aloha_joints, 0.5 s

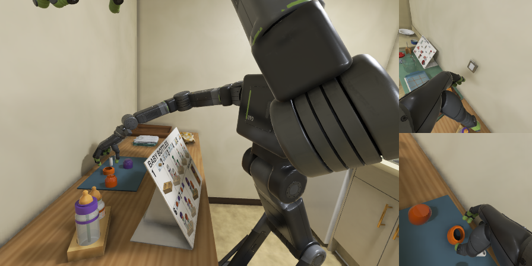R joints 71 51 -94 62 85 -31 5, 601 -398 888, 0 0 -100, 99 15 0, 60, tips 15 9 124, 24 84 126, 7 84 126, -10 40 66, -22 39 59. L joints 87 35 -35 102 49 -103 107, 546 188 1405, 54 -61 -58, -69 -71 12, 96, tips 15 12 123, 21 -106 124, 4 -106 125, -13 -107 122, -28 -104 102. Torso joints 391. Base. Camera 474 530 1300, -33 -91 -26, -94 32 9
[1.525, 0.616, -0.605, 1.779, 0.852, -1.804, 1.874, 1.00, 0.015, 0.012, 0.123, 0.021, -0.106, 0.124, 0.004, -0.106, 0.125, -0.013, -0.107, 0.122, -0.028, -0.104, 0.102, 1.242, 0.887, -1.638, 1.074, 1.487, -0.543, 0.085, 0.62, 0.015, 0.009, 0.124, 0.024, 0.084, 0.126, 0.007, 0.084, 0.126, -0.010, 0.040, 0.066, -0.022, 0.039, 0.059, 0.391, 0.000, 0.000, 0.000]

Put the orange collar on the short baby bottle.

[1.525, 0.616, -0.605, 1.780, 0.852, -1.804, 1.874, 1.00, 0.015, 0.012, 0.123, 0.021, -0.106, 0.124, 0.004, -0.106, 0.125, -0.013, -0.107, 0.122, -0.028, -0.104, 0.102, 1.228, 0.881, -1.631, 1.051, 1.503, -0.534, 0.055, 0.62, 0.015, 0.010, 0.124, 0.024, 0.084, 0.126, 0.006, 0.085, 0.126, -0.010, 0.040, 0.065, -0.021, 0.039, 0.059, 0.391, 0.000, 0.000, 0.000]
